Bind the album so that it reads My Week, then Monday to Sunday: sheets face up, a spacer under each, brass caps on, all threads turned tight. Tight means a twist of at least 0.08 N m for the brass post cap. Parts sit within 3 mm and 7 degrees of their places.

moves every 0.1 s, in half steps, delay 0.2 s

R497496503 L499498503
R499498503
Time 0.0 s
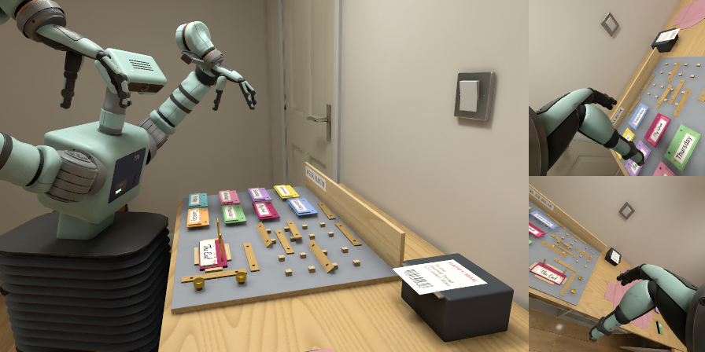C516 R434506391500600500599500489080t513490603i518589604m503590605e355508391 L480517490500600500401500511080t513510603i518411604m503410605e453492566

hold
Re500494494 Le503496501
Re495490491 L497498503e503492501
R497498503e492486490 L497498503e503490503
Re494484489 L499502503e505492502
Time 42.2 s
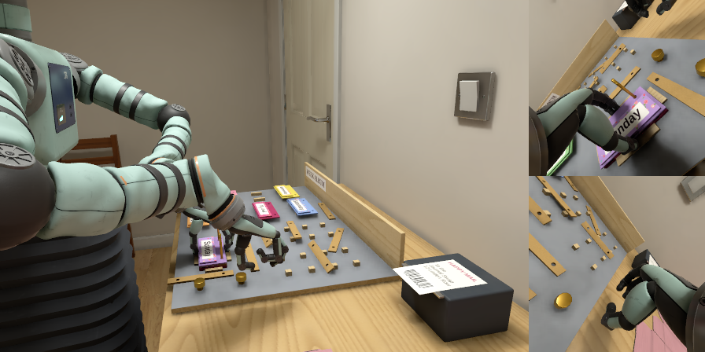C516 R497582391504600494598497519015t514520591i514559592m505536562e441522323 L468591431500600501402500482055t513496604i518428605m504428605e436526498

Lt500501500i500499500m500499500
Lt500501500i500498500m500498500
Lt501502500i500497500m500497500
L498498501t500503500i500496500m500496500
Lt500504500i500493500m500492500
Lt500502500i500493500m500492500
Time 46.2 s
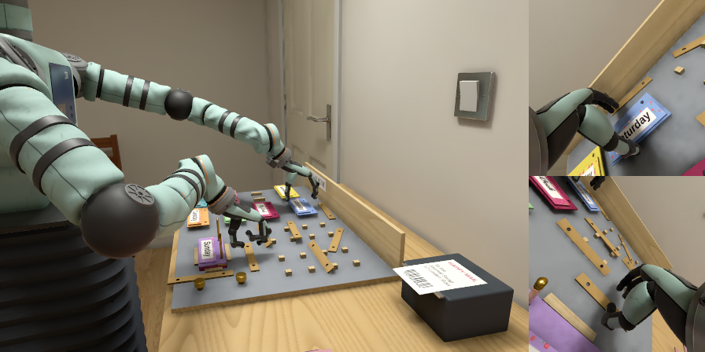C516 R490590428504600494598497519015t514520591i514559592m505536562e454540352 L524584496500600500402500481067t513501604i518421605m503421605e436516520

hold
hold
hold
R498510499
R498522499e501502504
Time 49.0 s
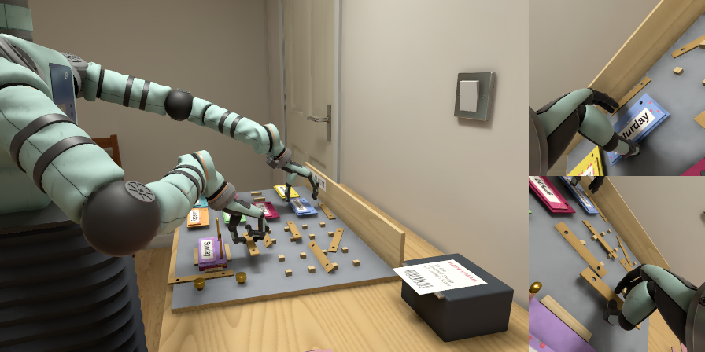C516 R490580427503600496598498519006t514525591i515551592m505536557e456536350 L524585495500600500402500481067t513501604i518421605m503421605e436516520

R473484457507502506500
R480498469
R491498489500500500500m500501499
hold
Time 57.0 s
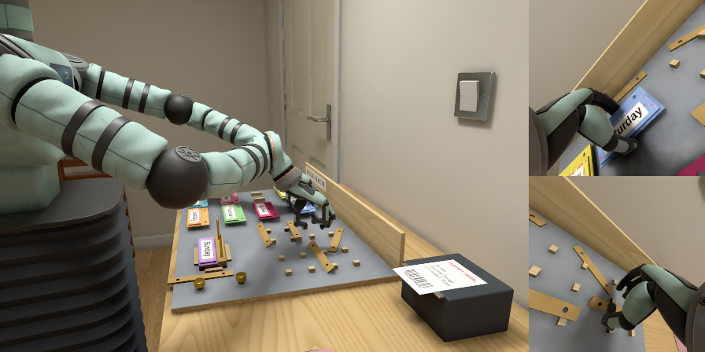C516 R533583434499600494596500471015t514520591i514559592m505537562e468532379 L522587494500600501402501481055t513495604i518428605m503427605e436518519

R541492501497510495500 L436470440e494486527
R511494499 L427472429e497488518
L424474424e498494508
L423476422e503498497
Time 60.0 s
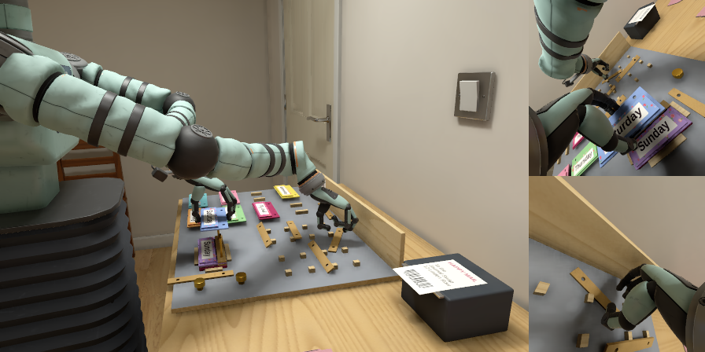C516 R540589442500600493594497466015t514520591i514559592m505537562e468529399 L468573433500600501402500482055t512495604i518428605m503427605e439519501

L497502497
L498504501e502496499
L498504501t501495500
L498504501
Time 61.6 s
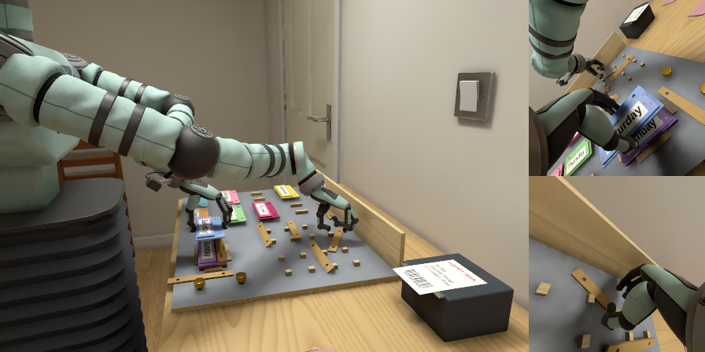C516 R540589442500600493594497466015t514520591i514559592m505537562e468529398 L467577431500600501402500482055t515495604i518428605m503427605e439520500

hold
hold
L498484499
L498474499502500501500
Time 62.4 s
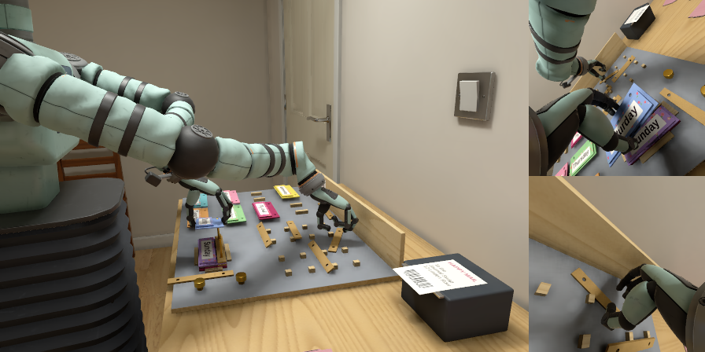C516 R540589442500600493594497466015t514520591i514559592m505537562e468529398 L467575431499600506402500482055t514494604i518427605m503427605e440518498

L498504501
L498504501
L498504501
L498504501
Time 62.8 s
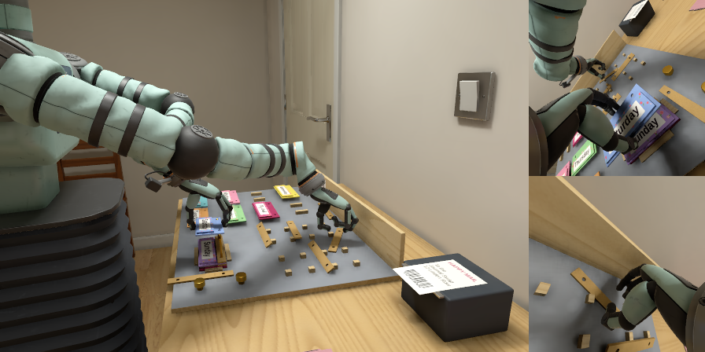C516 R540589442500600493594497466015t514520591i514559592m505537562e468529398 L467576431499600507402500482055t514494604i518427605m503427605e440518497

hold
hold
hold
L498486501
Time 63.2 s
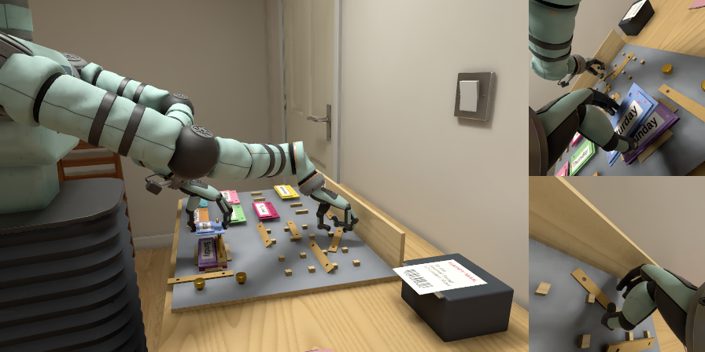C516 R540589442500600493594497466015t514520591i514559592m505537562e468529398 L467577431499600507402500482054t514494604i518427605m503428605e439519497

L498476501
L498470499t501496500
L499468502
L509480519506502500500t502496500
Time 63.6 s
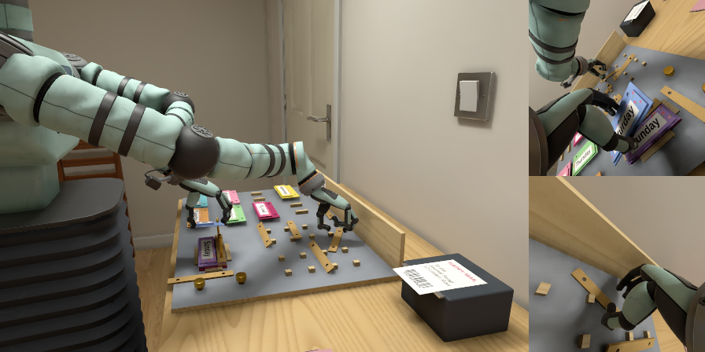C516 R540589442500600493594497466015t514520591i514559592m505537562e468529398 L467573431499600507402500482054t514494604i518427605m503429605e440517497

L521494537512502501500
L533502553515500500500t501496500
L538502563517500499500t499496500
L536502562518500501500
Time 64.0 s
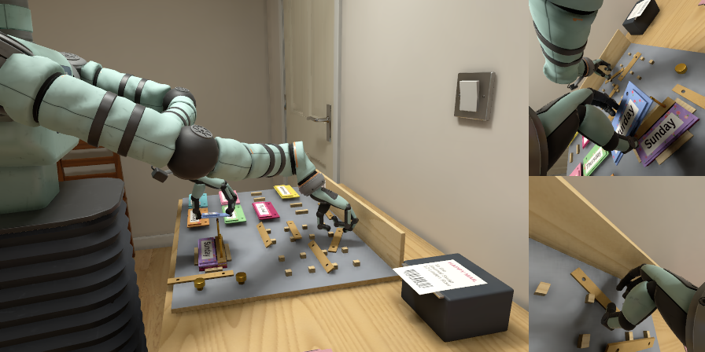C516 R540589442500600493594497466015t514520591i514559592m505537562e468529398 L472571438499599514402501482054t515494604i518427605m503429605e441514501

L531502553516500501500
L514500529
L502498509
hold
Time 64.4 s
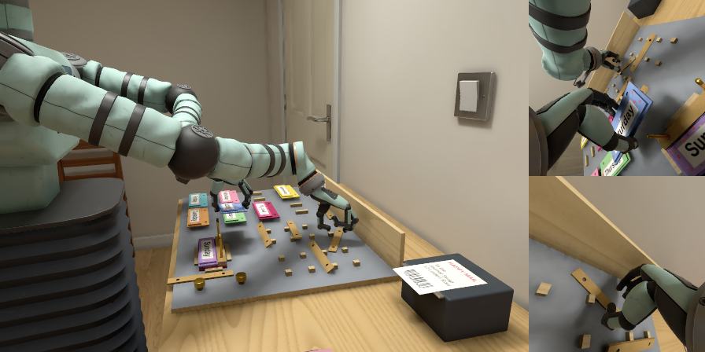C516 R540589442500600493594497466015t514520591i514559592m505537562e468529398 L479572450498597525402503483053t514494604i518427605m503429605e441513506

hold
R498482491 L480498469510500501500
R501468482 L461498439518500501500
R504464464 L457498425520500502500
R504466457e511490455 L458500428520500502500
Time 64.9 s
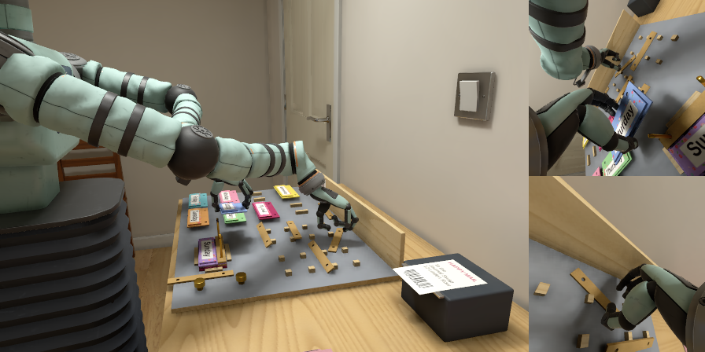C516 R540586440501600493594497466015t514520591i514559592m505537562e469529395 L475573443498595531402503483053t514494604i518427605m503429605e442513497

R501478473 L466502446514500502500
R498490493 L476504466508502500500
R497496503500500500500 L485504485504502499500
L491502495502500501500
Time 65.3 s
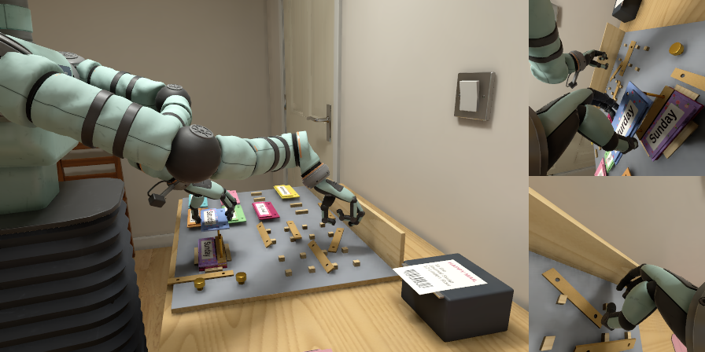C516 R541582434501600493594497466015t514520591i514559592m505537562e470527388 L468573432497591542401504483053t514494604i518427605m503429605e440513481

L494502498
L496504499
L498504499
L498504501
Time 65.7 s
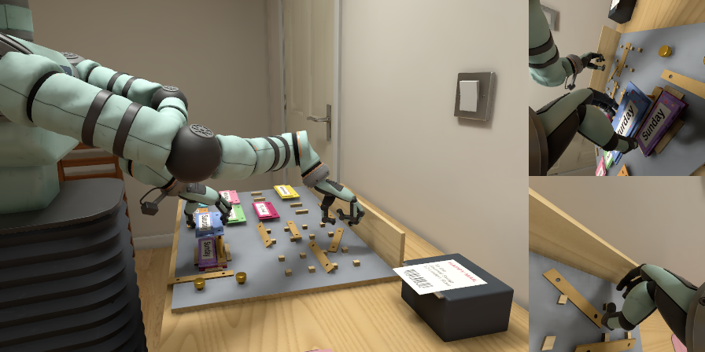C516 R541582434500600493594497466015t514520591i514559592m505537562e470528388 L467575430497590543401504484053t514494604i518427605m503429605e439514479

L497504503
L497504503
L498502501
hold
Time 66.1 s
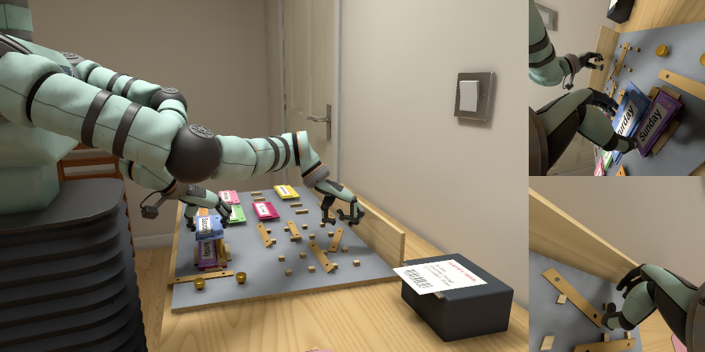C516 R541582434500600493594497466015t514520591i514559592m505537562e470528388 L467577430496590543401504484053t514494604i518427605m503429605e439515479

hold
L498508501
L498522501
L498532501e486534498
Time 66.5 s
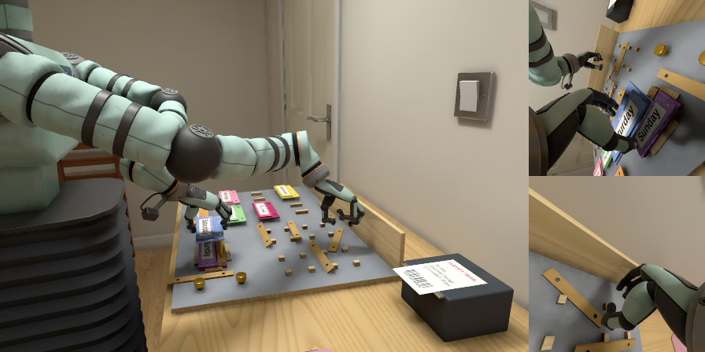C516 R541582434500600494594497466015t514520591i514559592m505537562e470527388 L467578430497590543401504484053t514494604i518427605m503429605e439516478

L498538501e479548500
L498536501e479548500
L498528501e481540501
L496516501e489524501
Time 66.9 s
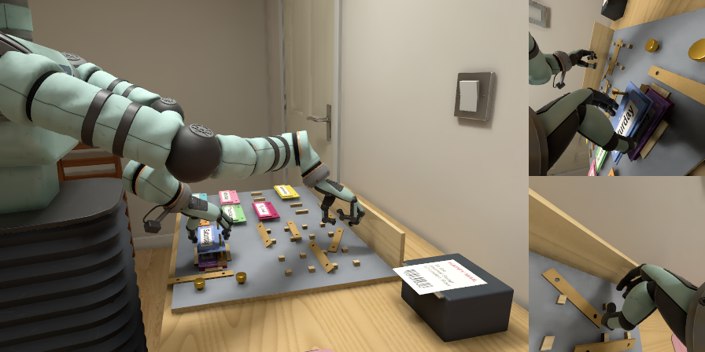C516 R541582434500600493594497466015t514520591i514559592m505537562e470527388 L467585430496590543401504484053t514494604i518427605m503429605e435524478

hold
hold
hold
Lt501497500i500502500
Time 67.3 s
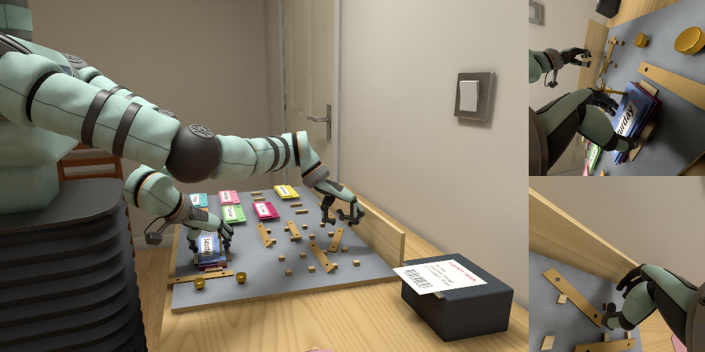C516 R541582434500600493594497466015t514520591i514559592m505537562e470527388 L467589430497590543401504484054t514494604i518426605m503429605e433528478

Lt500499500i500501500
Lt500501500i500499500m500499500
Lt500502500i500499500m500498500
Lt500502500i500498500m500497500
Lt500503500i500497500m500497500
Lt500506500i500495500m500494500
Lt499505500i500497500
Lt499503500m500496500
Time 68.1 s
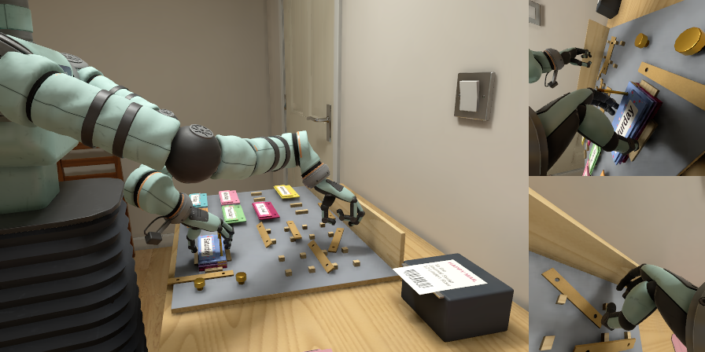C516 R541582434500600494594497466015t514520591i514559592m505537562e470527388 L467589430497590543401504484064t514499604i518421605m503424605e433528478

hold
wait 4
L498492501
L497474503
L496452505
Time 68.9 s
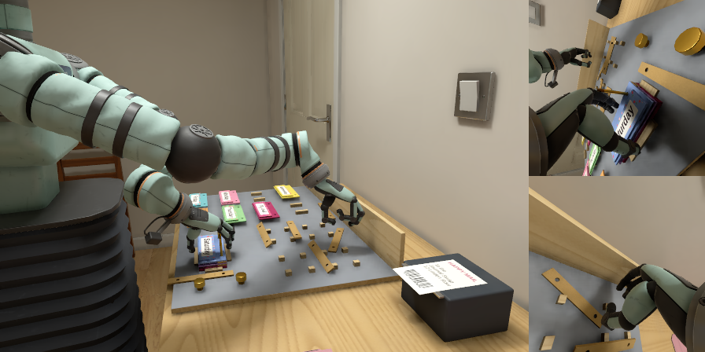C516 R541582434500600494594497466015t514520591i514559592m505537562e470527388 L467588430497590543401504484067t513501604i518421605m503421605e433527478

L494432519e525458528
R497496503 L489424538498500499500e535436545
R494500513 L481442565492498500500
R493508523 L474468588488498499500
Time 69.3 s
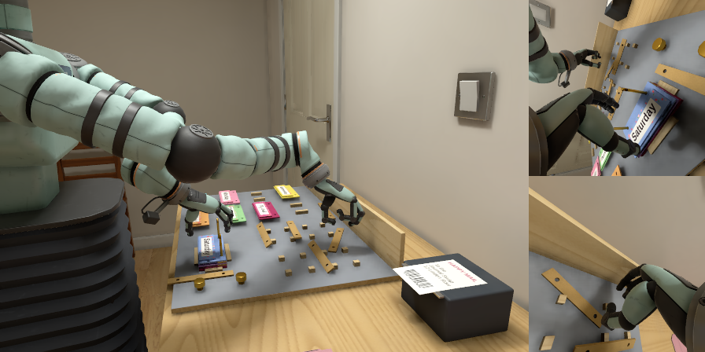C516 R541582434500600494594497466015t514520591i514559592m505537562e470527389 L466575434497591542401504484067t513501604i518421605m503421605e439519485

R491526533 L471492600487498501500
R489538537 L471508602487498501500e485512618
R493524525 L471516602485498500500
R496504507 L471516602485500500500e450530623
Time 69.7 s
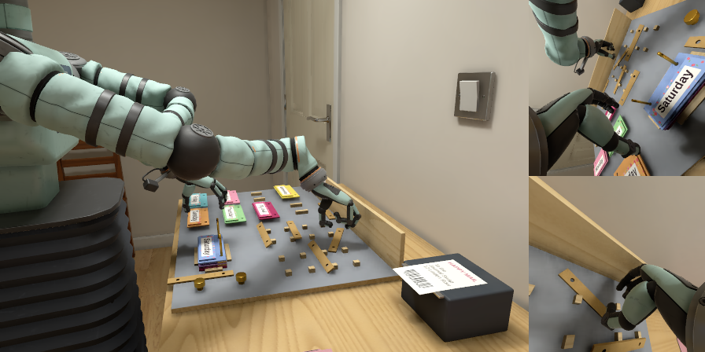C516 R540588441500600493594497466015t514520591i514559592m505537562e468528397 L461573454498595532401503483067t513501604i518421605m503421605e439516509

R496496499 L471514600488500499500e438524622
L472516598488498499500
L472516598488498499500
L471516600487500501500
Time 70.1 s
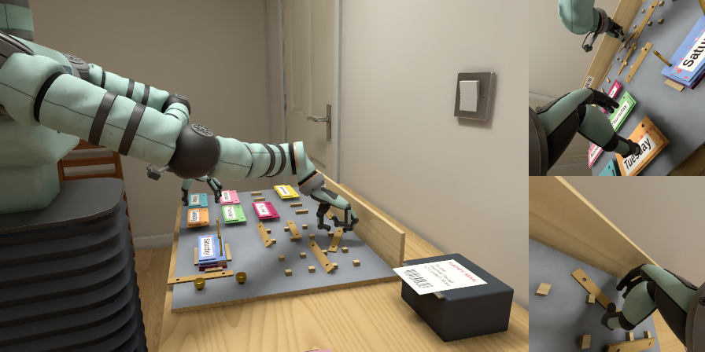C516 R540589442501600493594497466015t514520591i514559592m505537562e468528398 L455577476499598521402502483067t513501604i518421605m503421605e426520536

L471516600485500500500e414464596
L474514599486498498500e409456584
L474514597486498498500e404454572
L473514594486500498500e403450562
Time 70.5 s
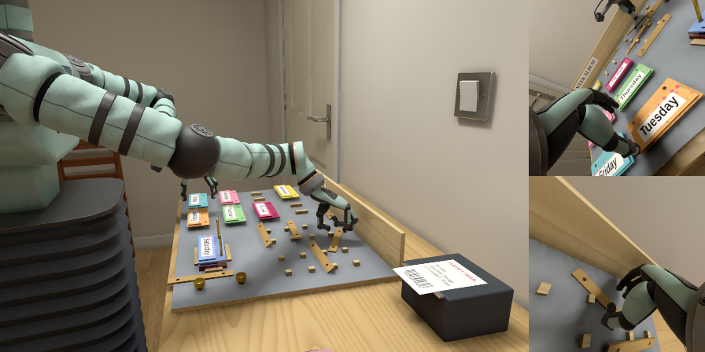C516 R540589442500600493594497466015t514520591i514559592m505537562e468529398 L449581499499599510402501482067t513501604i518421605m503421605e407513558

L475512586488500499500
L479510571490500499500
L489504538
L495498509
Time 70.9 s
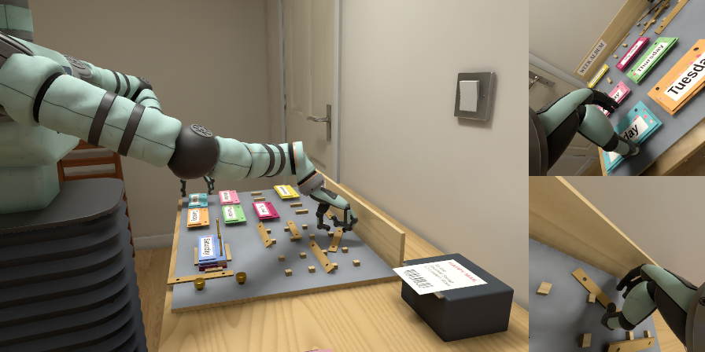C516 R539589442501600493594497466015t514520591i514559592m505537562e468529398 L444584518501600501402501482067t513501604i518421605m503421605e387503569

hold
hold
L499498498
hold
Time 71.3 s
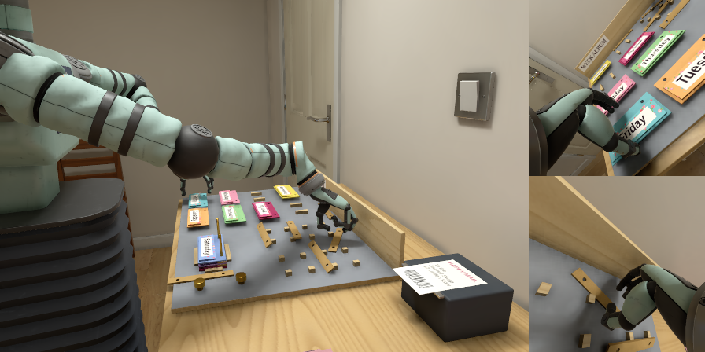C516 R540589442500600493594497466015t514520591i514559592m505537562e468529398 L444584519501600500402501482067t513501604i518421605m503421605e386503569

R499504498
R499518498
R499524498
R499520498
R497514497
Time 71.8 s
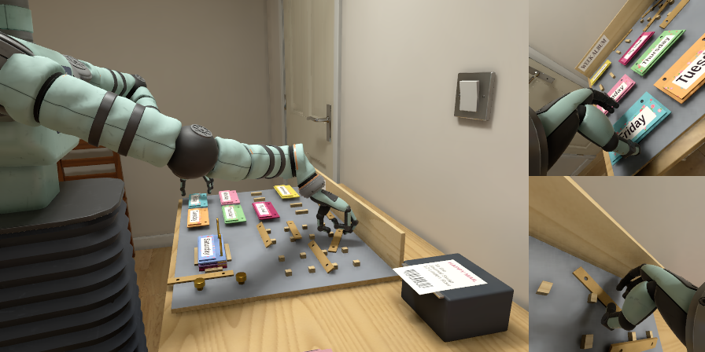C516 R540592442500600493594497466015t514520591i514559592m505537562e467529400 L443585519501600500402501482067t513501604i518421605m503421605e386503569

R496508499
R497502497 L499496498
hold
hold
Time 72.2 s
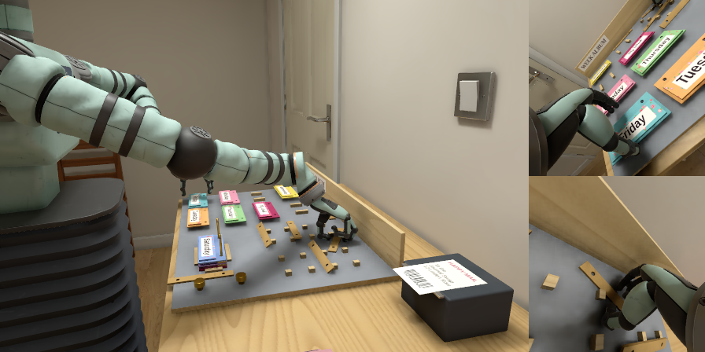C516 R540596442501600493594497466015t514520591i514559592m505537562e467530402 L443585519501600500402501482067t513501604i518421605m503421605e386503569

Rt501503500i500497500
Rt501505500i500495500
Ri500495500
Ri500495500
R499498498i501495500
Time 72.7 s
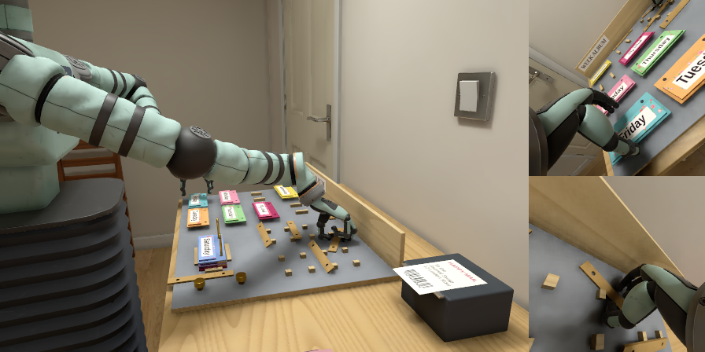C516 R540596442501600493594497466010t515524591i514555592m505537562e467530402 L443584519501600500402501482067t513501604i518421605m503421605e386503569

Rt500501500i501495500
Rt500499500i500499500
Rt500500499i500499499m500500499
R497496497t500502498i500497498m500500498
R497484497t500502499m500500497
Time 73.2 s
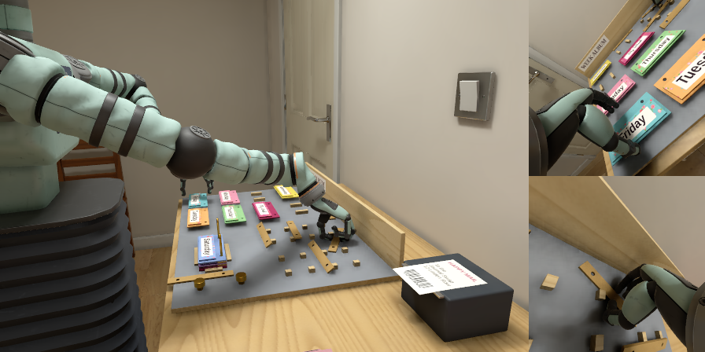C516 R540596442501600493594497466007t515524590i515552591m505537562e467530402 L443584519501600500402501482067t513501604i518421605m503421605e386503569

R497466497t500503499i500496499m500500497
R497446497t500504499i501495499m500500497
R497428497i501495498m500500497
R493414496t500506498i501494498e517476471
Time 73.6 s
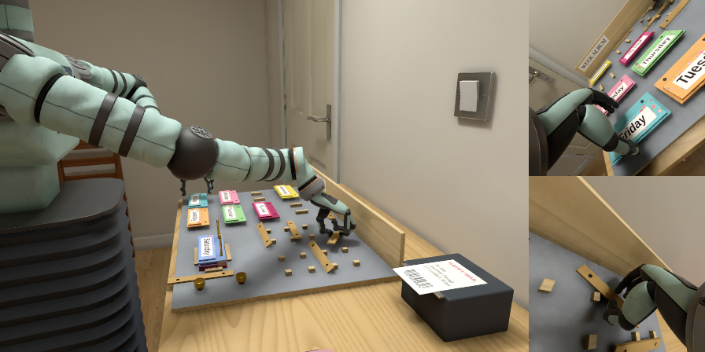C516 R539587442501600493594497466006t515525590i515551592m506537558e468529398 L443584519501600500402501482067t513501604i518421605m503421605e386503569

R486406492499498502500m500500497e517474463
R465414484501488502500
R441432473504480501500i501494497m500500498
R424460461502476501500
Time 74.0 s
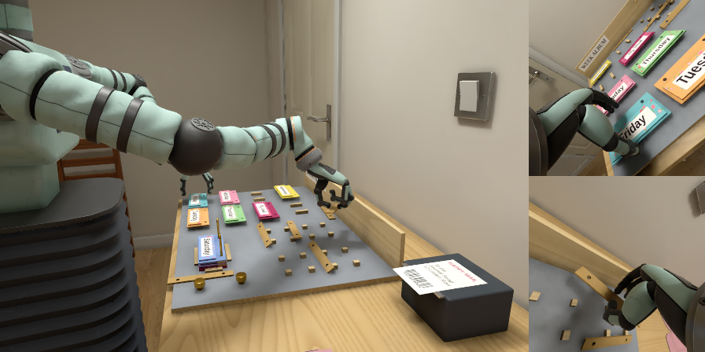C516 R536571441500600494595498470006t514525591i515551592m506537555e471526387 L443585519501600500402501482067t513501604i518421605m503421605e386503569

R413486456501474502500t501506497m500501498
R408502457503476503500e474520411
R408510457503476503500
R406512456501476504500
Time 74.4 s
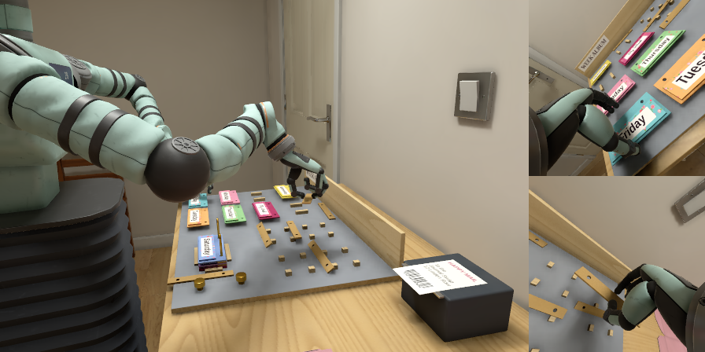C516 R515566431502600497599498490007t515525591i515551592m506538553e467531366 L443584519501600500402501482067t513501604i518421605m503421605e386503569

R406512458501476504500
R408514459503474503500
R412516460503476503500
R425524464501480502500
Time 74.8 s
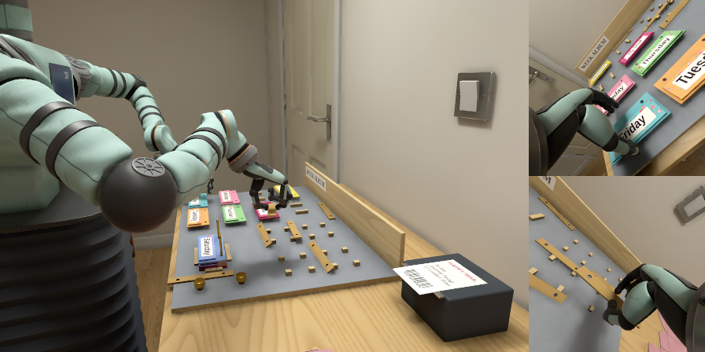C516 R498569423501600499600499507007t515525591i515551592m506538553e458533348 L443584519501600500402501482067t513501604i518421605m503421605e386503569

R443530473501486502500
R468520487501492502500
hold
R498500499499500502500
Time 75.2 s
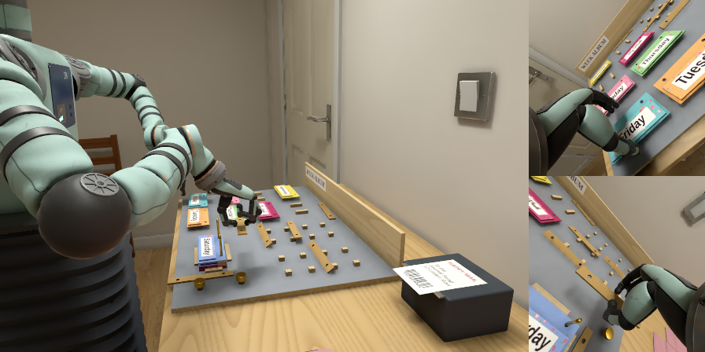C516 R485574417501600500598499518007t515525591i515551592m506538553e450534339 L443584519501600500402501482067t513501604i518421605m503421605e386503569

hold
R498496499t500506498m499498499
hold
Rm499498500
